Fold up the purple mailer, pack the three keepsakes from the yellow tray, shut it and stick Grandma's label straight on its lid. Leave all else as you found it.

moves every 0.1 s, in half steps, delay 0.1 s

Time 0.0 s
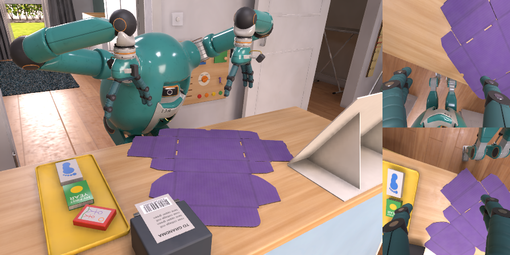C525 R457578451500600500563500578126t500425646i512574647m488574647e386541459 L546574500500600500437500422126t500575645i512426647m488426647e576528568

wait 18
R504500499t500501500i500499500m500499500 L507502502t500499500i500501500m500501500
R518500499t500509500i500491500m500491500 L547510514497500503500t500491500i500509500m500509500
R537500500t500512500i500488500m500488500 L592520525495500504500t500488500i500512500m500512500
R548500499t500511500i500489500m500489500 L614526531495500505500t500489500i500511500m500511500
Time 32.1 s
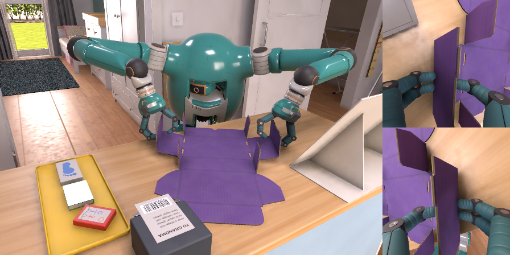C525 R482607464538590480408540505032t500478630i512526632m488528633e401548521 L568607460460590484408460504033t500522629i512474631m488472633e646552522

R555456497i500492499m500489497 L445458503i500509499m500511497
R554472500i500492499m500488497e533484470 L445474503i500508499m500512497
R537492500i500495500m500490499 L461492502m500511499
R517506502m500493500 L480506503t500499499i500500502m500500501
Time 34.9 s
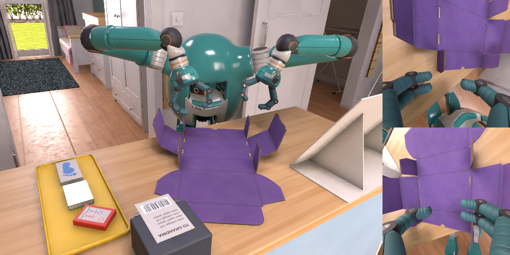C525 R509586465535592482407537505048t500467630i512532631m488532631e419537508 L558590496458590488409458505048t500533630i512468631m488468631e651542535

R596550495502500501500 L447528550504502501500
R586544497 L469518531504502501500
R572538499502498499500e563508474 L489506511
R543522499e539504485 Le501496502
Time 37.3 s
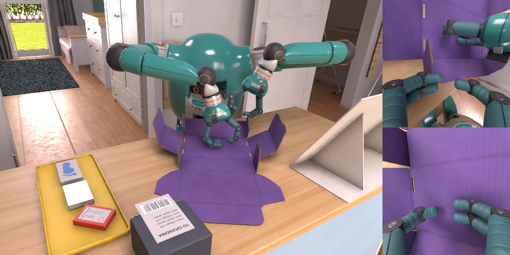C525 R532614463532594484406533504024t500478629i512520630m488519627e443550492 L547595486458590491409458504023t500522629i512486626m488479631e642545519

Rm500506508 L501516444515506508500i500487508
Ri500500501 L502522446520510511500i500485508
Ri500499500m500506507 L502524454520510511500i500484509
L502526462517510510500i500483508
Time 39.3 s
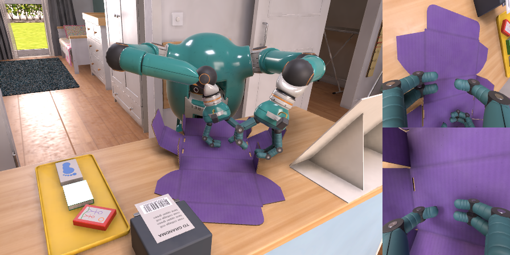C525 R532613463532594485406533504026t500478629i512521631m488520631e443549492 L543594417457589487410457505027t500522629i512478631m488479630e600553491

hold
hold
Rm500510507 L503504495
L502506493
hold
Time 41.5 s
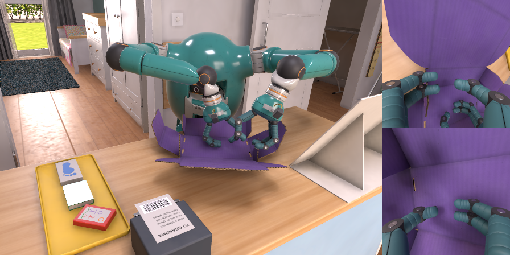C525 R532613463532594485406533504026t500478629i512521631m488520631e443549492 L545594432458588480409458506025t500522629i512478631m488483628e619550499

L504520553490492503500m500492505
L504526553488492501500m500490506
L505530548488494501500m500488507
L503534543490494503500m500486507
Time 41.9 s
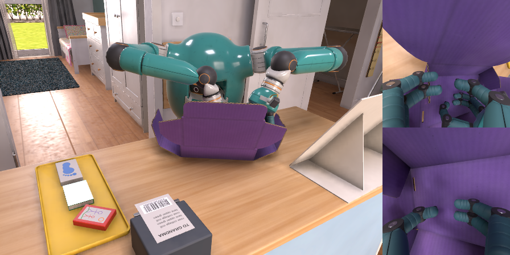C525 R532613463532593485406533504026t500478629i512521631m488520631e443549492 L546593443459586469409459505023t500522629i512478631m488486627e629548506

R504532501 L504536536491494505500m500485507
R504492501 L504536530491494505500m500484507
R502444501e488470509 L504534522492496502500m500485507
R494404502e482448517 L503528512m500485507e508500508
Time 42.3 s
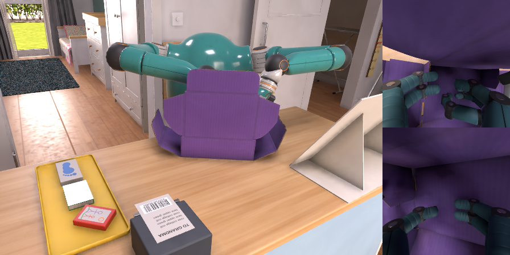C525 R533612463532594486406533504028t500478629i512521631m488524634e443549492 L546597452460582460409458505025t500522629i512478631m488482629e635548511

R482392509m500495495 L501526504501500502500e505500505
R455414525499502496500m500491493 Lm500484507e504510501
R426440539499502496500m500491493 Lm500485507
R410460551499506496500 Lm500484507
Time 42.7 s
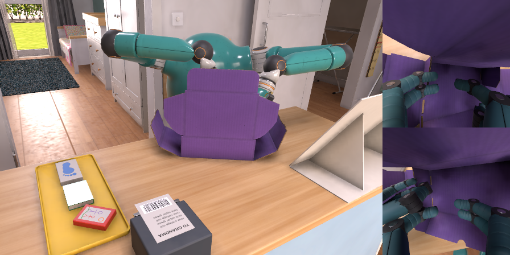C525 R528592466535592484407536505029t500478629i512521631m488526634e437538497 L546597454460582458409459505026t500522629i512478631m488481630e636547512

R409472554498510494500
R422486550498512492500
R438498540500514494500
R465502522501510496500
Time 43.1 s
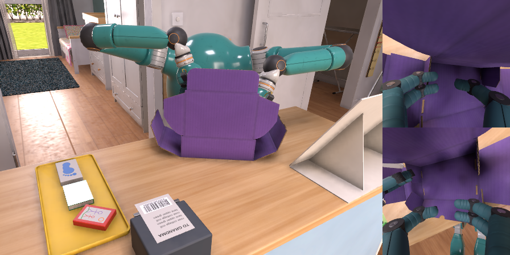C525 R510585478538590479409541510026t500478629i512521631m488521631e416536510 L546597453461582458409459505026t500522629i512478631m488480630e636547512

Lm500484506
R499502498
hold
R501504496
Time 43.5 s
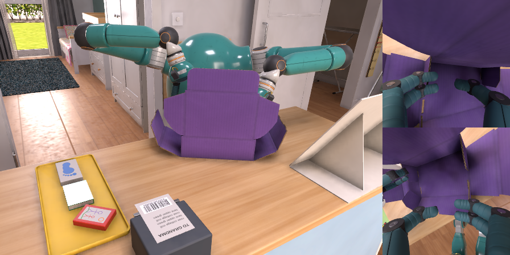C525 R505585482539589478411543514026t500478629i512521631m488521631e411537514 L546597453461582458409459505027t500522629i512478631m488480631e636547512

R501520489 Lm500484507
R504538482e506506492
R502540477e506512490
R501532473e506514490 Lm500484506
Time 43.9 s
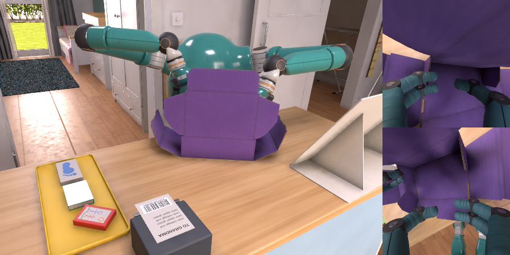C525 R505590479539589478411542514026t500478629i512521631m488521631e411538513 L546597453461582458409459505027t500522629i512478631m488479631e636547512

R499528467
R499526457
R498532449m500505503 Lm500484506
R500538446
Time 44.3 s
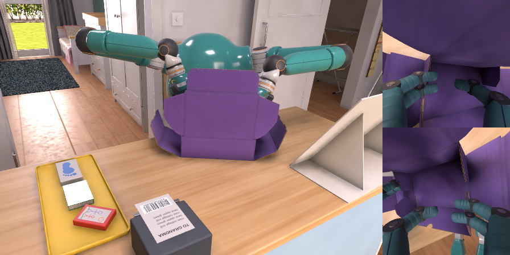C525 R505594472539589478410542514023t500478629i512521631m488515627e413540511 L546597454461582458409459505027t500522629i512478631m488479631e636547512

R498546447m500509505
R498548453m500510506
R498536471m500511506
Rm500512506
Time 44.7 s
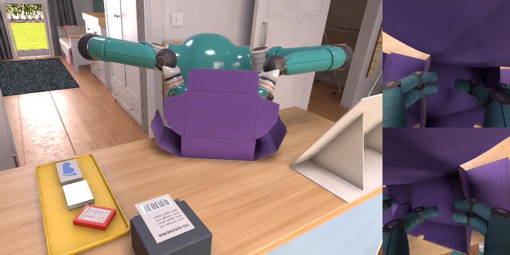C525 R504599461538590478410542514023t500478629i512520630m488517628e416544507 L546597454461582458409459505027t500522629i512478631m488479631e636547512

R501520496 Lm500485506
Ri500502501m500512506
hold
Rm500512505 L503518497505500503500t500504500i500496500m500480505
Rm500512505 L506482509517506502500t500511502i500490500m500472504
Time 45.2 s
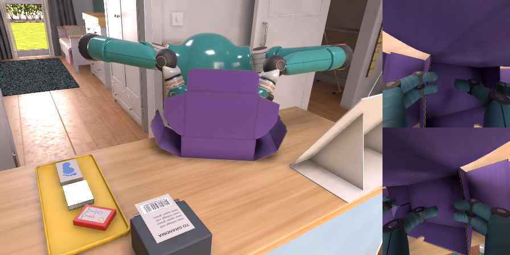C525 R504599461538590477410542514025t500478629i512520630m488519630e416545507 L546597454461582458409459505027t500522629i512478631m488479631e636548512

Ri500502502 L514440521528512503500m500471503
Rm500512505 L541424522527514507500t500507501m500482499
Ri500505503 L571438516522512511500m500507497
Ri500505503m500510504 L597462505514508515500t500501499m500515496e550496563
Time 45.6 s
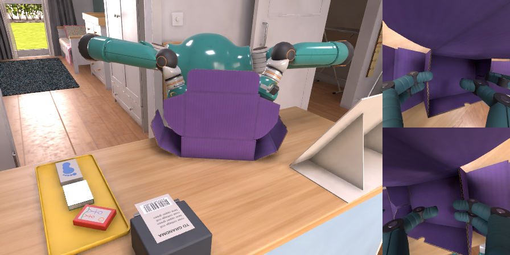C525 R505599461538590477410542514025t500478629i512519629m488521631e416544507 L550588458457587474410457504055t500532631i512469631m488452635e638544514

Ri500505503 L609480495509504516500t500500499m500515497
Ri500506503 L612490492507504517500
Ri500506504 L610500493507504517500t500500499
Rm500509503 L592534494505502517500
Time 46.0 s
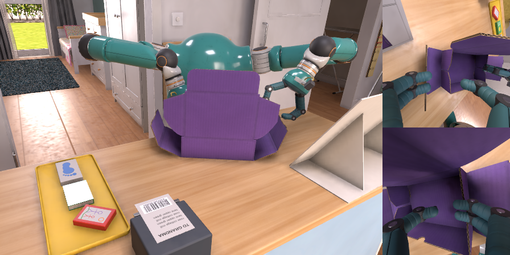C525 R505599461538590477410542514026t500478629i512519629m488522632e416544507 L573581459446583483416446504048t500533630i512468631m488467631e648545528

Ri500507504 L573570495503500518500
Rm500508503 L551580496502500516500
Ri500507504 L532570497501500512500
L516544498
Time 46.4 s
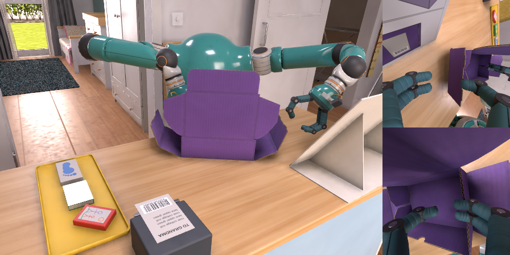C525 R505599461538590477410541514026t500478629i512520630m488522632e416544507 L589592458436575486424435504048t500533629i512468631m488468631e653549536

L505516496501500502500
Ri500508504m500507502
L498500499500500500500
Ri500508505m500506502
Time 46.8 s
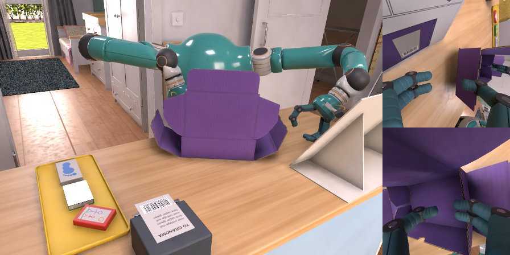C525 R505599461538590477410541514026t500478629i512520630m488522632e416544507 L591598458433573486426433504048t500533629i512468631m488468631e654550536

hold
L495506497501500502500
Rm500505502 L464524497501500510500
Ri500508505 L431540498501502518500e492512479
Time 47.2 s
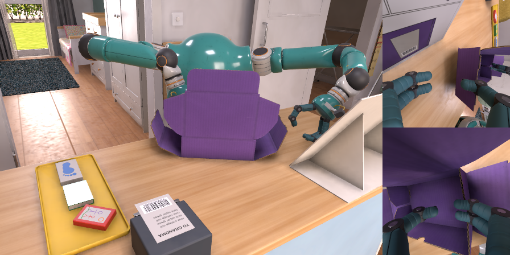C525 R505599461538590477410541514027t500478629i512520630m488523631e416544507 L591598458433573486426433504048t500533629i512468631m488468631e654551537

Rm500504502 L415534500501502520500e491516474
L415518500502500522500
R500524500503500497500 L418502504502498522500
Rm500503501 L424488502501498518500t500500501
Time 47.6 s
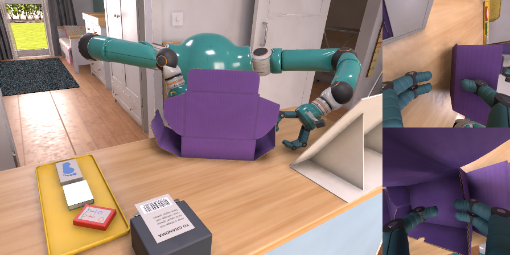C525 R505599461538590477410541514027t500478629i512520631m488523631e416544507 L574604458423562487437422503048t500533629i512468631m488468631e652554531

L436480501500500515500t500500501
R498524499i500509504 L446480500501502510500
L456480499
L459482501499500496500
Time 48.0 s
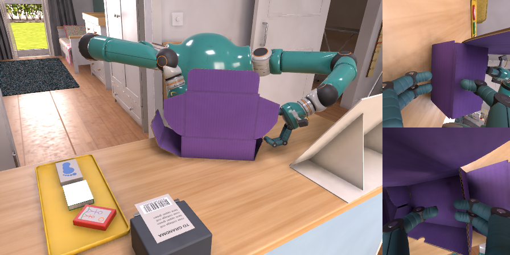C525 R505599461537590477410541514026t500478629i512520631m488521630e416544507 L560599459416553487447416503047t500532629i512468631m488468631e650557528

Rm500503502 L465490499500500484500
L469500500498500471500
L479508498499500465500
Ri500509505m500504503 L487512497498498463500e474464474
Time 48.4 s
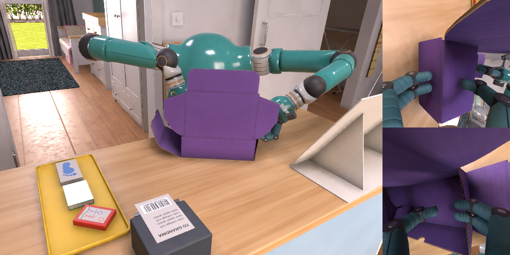C525 R505599461537590477410541514026t500478629i512521630m488521630e416544507 L552597460422561487438422504047t500532629i512468631m488468631e647554523

L487516491490492455500t500501500
R498522499 L489520482479488448500
L490524478473484445500
L491526475466484445500
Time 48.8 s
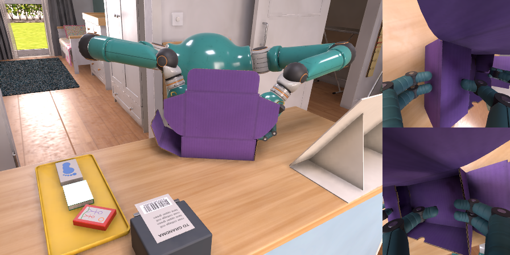C525 R505599461537590477410541514026t500478629i512521631m488521631e416544507 L550600458447582478416446506048t500533629i512468631m488468631e640545517

L495526474462486446500
L495524474464490452500t500499501
L497516482476494471500
Rm500505502
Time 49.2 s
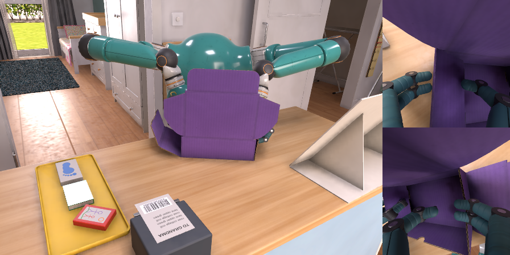C525 R504599461538590477410541514026t500478629i512521631m488521631e416544507 L549605453483586451402483506049t500534629i512468631m488468631e628540507

L501502496t500499501
hold
hold
L502506493495500497500t500500501i500504500m500504500
